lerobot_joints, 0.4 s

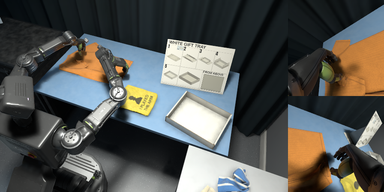R joints 94 19 -80 66 51 -99 81, 646 -163 880, -1 0 -100, 75 -66 0, 36, tips 15 21 124, 21 72 125, 4 73 125, -13 73 122, -27 75 109. L joints 102 13 -100 39 -103 67 -136, 725 176 880, -1 1 -100, -97 -25 1, 46, tips 15 -16 124, 21 -77 125, 4 -78 125, -12 -78 121, -27 -80 109. Torso joints 234. Base. Camera -270 -669 1892, 59 21 -78, 36 -93 1
{"right_j1.pos": 93.8, "right_j2.pos": 18.6, "right_j3.pos": -79.6, "right_j4.pos": 65.6, "right_j5.pos": 51.1, "right_j6.pos": -98.8, "right_j7.pos": 81.1, "right_grip.pos": 38, "right_thumb_x.pos": 14.9, "right_thumb_y.pos": 21.3, "right_thumb_z.pos": 123.9, "right_index_x.pos": 20.9, "right_index_y.pos": 72.4, "right_index_z.pos": 125.2, "right_middle_x.pos": 4.2, "right_middle_y.pos": 72.6, "right_middle_z.pos": 125.3, "right_ring_x.pos": -12.7, "right_ring_y.pos": 73.4, "right_ring_z.pos": 121.6, "right_little_x.pos": -27.4, "right_little_y.pos": 74.8, "right_little_z.pos": 108.9, "left_j1.pos": 101.5, "left_j2.pos": 13.2, "left_j3.pos": -99.7, "left_j4.pos": 39.4, "left_j5.pos": -102.6, "left_j6.pos": 66.9, "left_j7.pos": -135.6, "left_grip.pos": 48, "left_thumb_x.pos": 15.2, "left_thumb_y.pos": -16.3, "left_thumb_z.pos": 124.2, "left_index_x.pos": 21.0, "left_index_y.pos": -77.2, "left_index_z.pos": 125.2, "left_middle_x.pos": 3.8, "left_middle_y.pos": -77.5, "left_middle_z.pos": 125.1, "left_ring_x.pos": -12.1, "left_ring_y.pos": -78.0, "left_ring_z.pos": 121.4, "left_little_x.pos": -27.3, "left_little_y.pos": -79.8, "left_little_z.pos": 109.0, "t1.pos": 234.2, "forward.pos": 0.0, "left.pos": 0.0, "turn_left.pos": 0.0}

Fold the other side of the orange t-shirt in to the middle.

{"right_j1.pos": 93.7, "right_j2.pos": 18.3, "right_j3.pos": -79.6, "right_j4.pos": 64.9, "right_j5.pos": 51.0, "right_j6.pos": -98.4, "right_j7.pos": 80.8, "right_grip.pos": 38, "right_thumb_x.pos": 15.0, "right_thumb_y.pos": 21.0, "right_thumb_z.pos": 123.9, "right_index_x.pos": 20.9, "right_index_y.pos": 72.6, "right_index_z.pos": 125.9, "right_middle_x.pos": 4.2, "right_middle_y.pos": 73.1, "right_middle_z.pos": 126.0, "right_ring_x.pos": -12.6, "right_ring_y.pos": 72.9, "right_ring_z.pos": 121.8, "right_little_x.pos": -27.4, "right_little_y.pos": 74.8, "right_little_z.pos": 108.9, "left_j1.pos": 101.2, "left_j2.pos": 12.6, "left_j3.pos": -99.6, "left_j4.pos": 38.1, "left_j5.pos": -102.4, "left_j6.pos": 66.7, "left_j7.pos": -136.4, "left_grip.pos": 48, "left_thumb_x.pos": 15.3, "left_thumb_y.pos": -16.0, "left_thumb_z.pos": 124.2, "left_index_x.pos": 21.0, "left_index_y.pos": -77.3, "left_index_z.pos": 125.2, "left_middle_x.pos": 3.8, "left_middle_y.pos": -77.9, "left_middle_z.pos": 125.1, "left_ring_x.pos": -12.1, "left_ring_y.pos": -78.2, "left_ring_z.pos": 121.4, "left_little_x.pos": -27.4, "left_little_y.pos": -79.9, "left_little_z.pos": 108.9, "t1.pos": 234.2, "forward.pos": 36.8, "left.pos": 4.0, "turn_left.pos": 0.0}
